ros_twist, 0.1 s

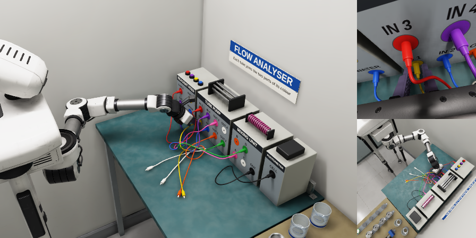R 870 155 62, 73 1 -69, 0 -100 -1, 23. Base. Camera 150 -954 1028, 40 71 -58, 87 -49 0

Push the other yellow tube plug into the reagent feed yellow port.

twist: {linear: {x: -0.070, y: -0.004, z: 0.052}, angular: {x: 0.00, y: 0.00, z: 0.00}}
gripper: {position: 0.023}
cmd_vel: {linear: {x: 0.000, y: 0.000}, angular: {z: 0.00}}
